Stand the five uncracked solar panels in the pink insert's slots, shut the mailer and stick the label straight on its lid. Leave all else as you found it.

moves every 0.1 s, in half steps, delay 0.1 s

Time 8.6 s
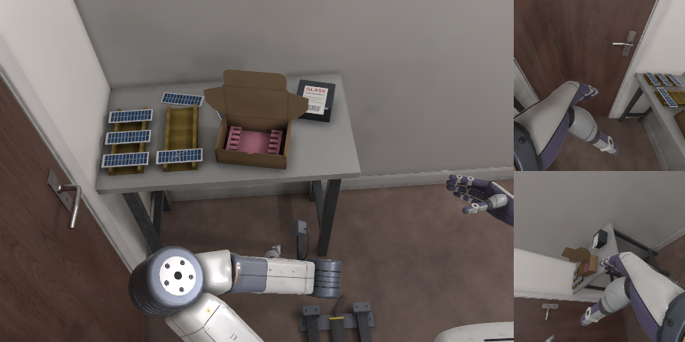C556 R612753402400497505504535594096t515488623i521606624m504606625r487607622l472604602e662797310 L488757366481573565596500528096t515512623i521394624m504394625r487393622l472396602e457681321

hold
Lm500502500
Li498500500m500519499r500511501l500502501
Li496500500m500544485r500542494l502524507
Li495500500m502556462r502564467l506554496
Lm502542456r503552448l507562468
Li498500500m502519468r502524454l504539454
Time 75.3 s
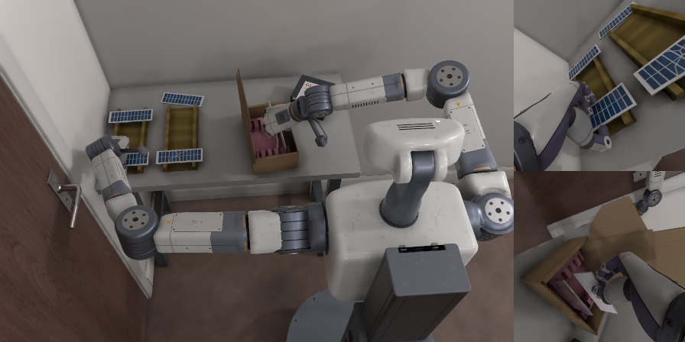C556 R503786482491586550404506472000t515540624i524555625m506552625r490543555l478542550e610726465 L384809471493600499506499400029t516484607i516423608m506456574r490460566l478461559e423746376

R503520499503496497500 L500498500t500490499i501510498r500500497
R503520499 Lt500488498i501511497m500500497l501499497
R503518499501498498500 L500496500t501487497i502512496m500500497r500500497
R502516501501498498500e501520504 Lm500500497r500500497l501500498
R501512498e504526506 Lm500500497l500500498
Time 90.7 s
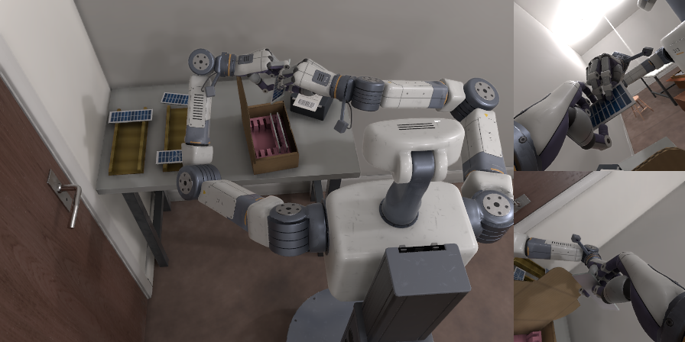C556 R509732474439565546431428508000t515541624i524554625m505554625r490540560l479539554e633744467 L508738483574567495433574505030t517483607i516421608m506455563r490457556l478458551e449777430

Rt502522490r500501498l500501498 Lm500502507r500501503l500501503
Li500500501m500501509r500502507l501502506
Li500501499m500500506r500500504l500501503
Rr499501499l500501499 Lm500499504r500501503l501502503
L497498501r500500502l500501503
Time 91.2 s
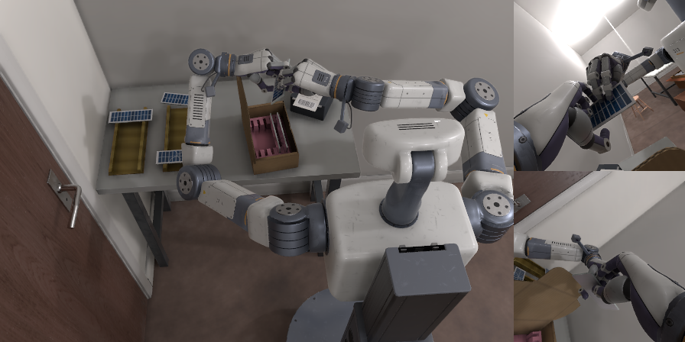C556 R509732474439565546431428508000t515541624i524554625m505554625r491541557l479540552e633744467 L508738483574567495433574505037t515489612i515418614m506457572r490459562l478460556e449777430

L492492506
R503502499r500502499l500501500 L482482509m500500501r500500502
R508508494 L464472517499496502500r500500502
R516520491499500496500 L445466523498492506500t500498498i500501499r500501502
R526538488502496488500 L428470530495482509500t500496500i500504500r500501501
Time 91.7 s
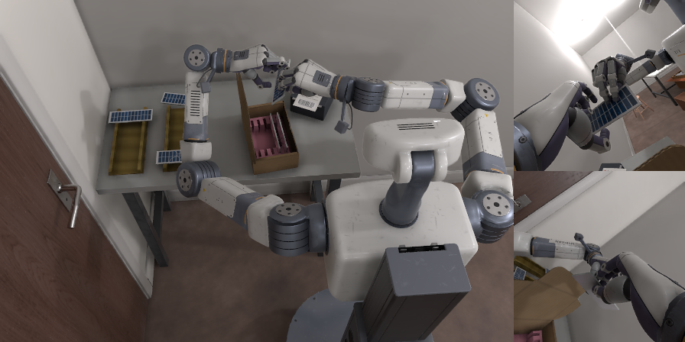C556 R509733474439565546431428508000t515541624i524554625m505554625r490543556l478542551e633745467 L504735485574567495433574505037t515489612i515418613m506456574r490459565l478461559e449774432

R531558485504492478500 L417480532493474513500t500498498i500502498e469450485
R522576486506488470500 L410492534490468516500t501496500i501504499m500500499
R503584492508488467500 L408500531490466518500t501493499i501506498m500500497r500500497l501499498
R482588504506486464500 L409512529490464518500t500501500i500498500m500500501r500500501l501500501
R464588513507486462500 L411520530492464516500t500503498i500497499m500500501r500500501
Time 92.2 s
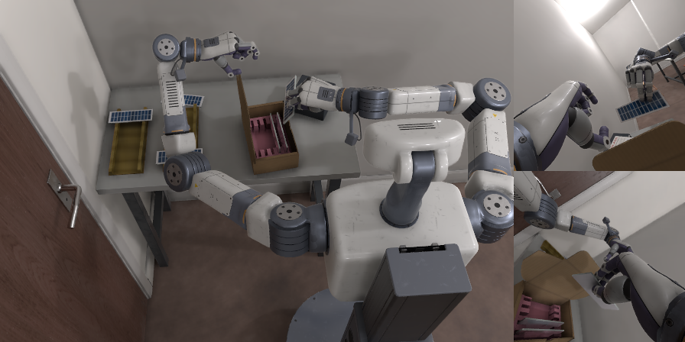C556 R515749471449574545418443501000t515541624i524554625m505554625r490543556l478542551e639743466 L483731493566575506427566484029t515484611i516423611m506456573r490460565l478461559e443762429

R453578519509486463500 L414528527492466516500t500505499
R450570522508488465500 L415534525490466518500
R451560523506488464500 L415540523490464518500
R454554522506486464500e419456495 L418548522491464518500
R457546521508486465500e420460491 L419556518491466518500
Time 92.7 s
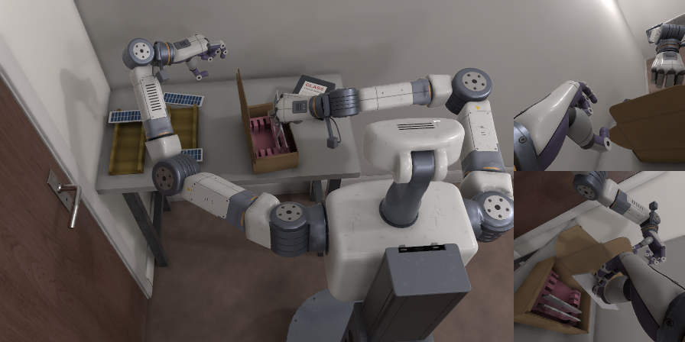C556 R505769476470584545405473487000t515541624i524554625m505554625r490543556l478542551e624734467 L460739500550585517427552455034t516487610i516420610m506456574r490460566l479461560e438758423

R461540520508488467500 L419558518492466516500
R471530515506490472500 L421562519490466516500
R481520512505492480500e455506495 L424566518490464518500e484502469
R492510506504496489500e477510498 L424568516490464518500e485504469
Re492506499 L424570516491466518500e490506475
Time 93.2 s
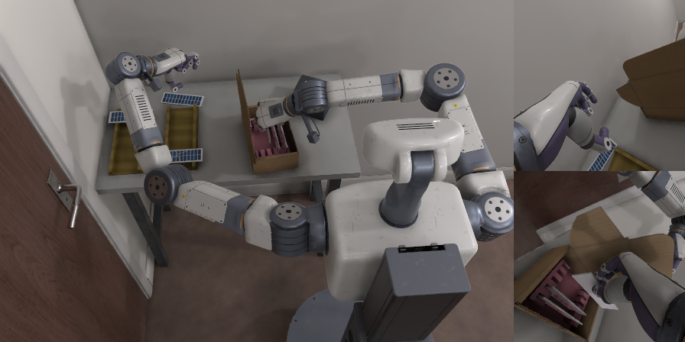C556 R496779480488587547403500477000t515541624i524554625m505554625r490543556l478542551e607729465 L438755506531592522439537430034t516487610i516420610m506456574r490460566l479461560e433758415

L426572516492466516500e491506484
R500500500 L424574516490466518500
L424576516490466518500
L424576518492466516500
L424574518492466516500
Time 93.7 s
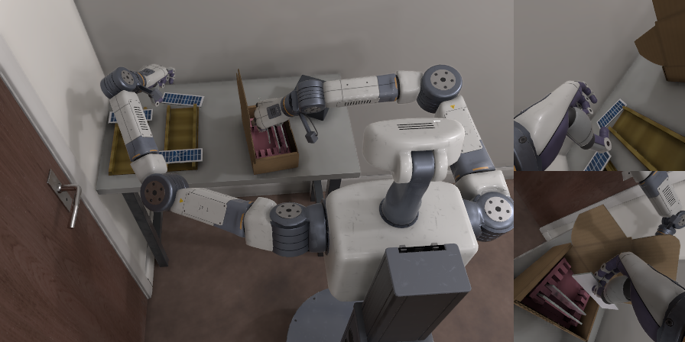C556 R496779481490587548403502476000t515541624i524554625m505554625r490543556l478542551e606729465 L415776510508598519461521410034t516487610i516420610m506456574r490460566l479461560e432760411

L426572518490466518500
L425570520490466518500
L422566521491466518500
L422562521491464518500
L424558522492466516500
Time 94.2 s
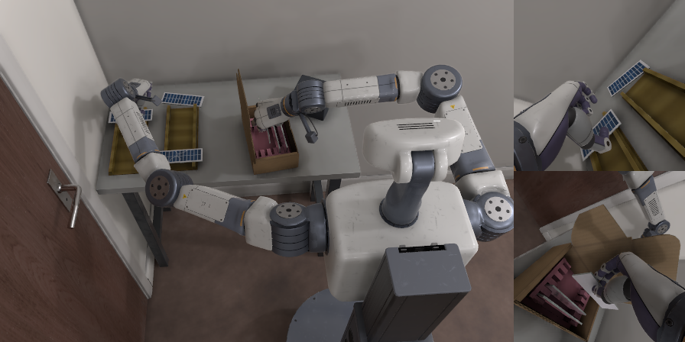C556 R496779481490587548403502476000t515541624i524554625m505554625r490543556l478542551e606729465 L394794514489599510488509401034t516487610i516420610m506456574r490460566l479461560e436762418

L436546520493472514500
L453532517494480511500
L477514511497490508500
L494502504499496504500
L499498502
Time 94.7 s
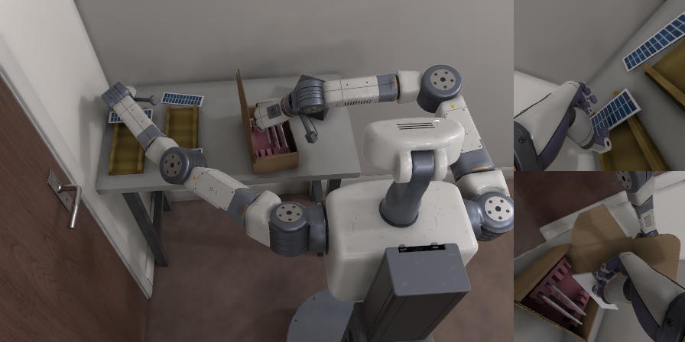C556 R496779481490587548403502476000t515541624i524554625m505554625r490543556l478542551e606729465 L382803517480598502505503400034t516487610i516420610m506456574r490460566l479461560e442757429

hold
L501500503
hold
hold
R500506500 L499512496
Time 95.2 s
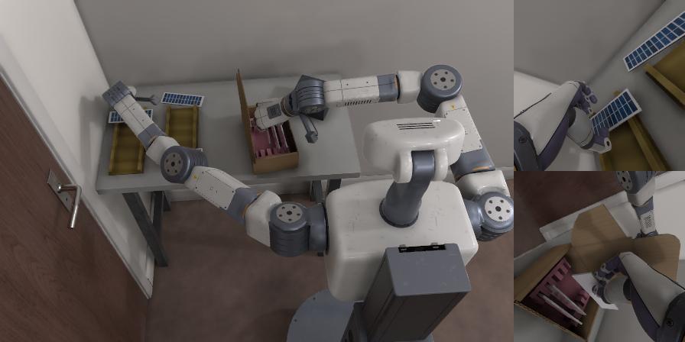C556 R496779480490587548403502476000t515541624i524554625m505554625r490543556l478542551e606729465 L382803517479598502506503400034t516487610i516420610m506456574r490460566l479461560e443757430

R502514501499500502500t501521491i497488495m500489494e502524505 L498524493
R504518501e508532507 L496528492
R504518501e506534506 L498526495
R504518499502500501500e505522504 L499518497
R504520499 L501512498t501495497i501505497
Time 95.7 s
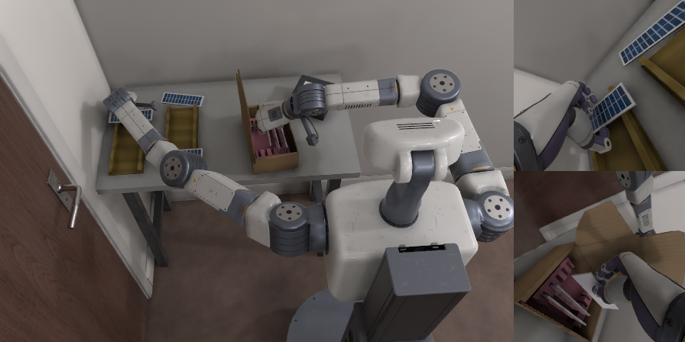C556 R497783481489587548403501476000t514541624i523554625m506554625r490543556l478542551e607735466 L381809516479598502506503400034t516487610i516420610m506456574r490460566l479461560e442760428

R504518501502500501500m499490495
R504518501501500503500e505526504
R504518499e507534505 Lt499499500i499500500
R504520499e503532503 Lt499494500i500505499m500500498r500500498l500500498
R504518501e506524502 L500498500t500490499i501510498m500500497r500500497l500500497
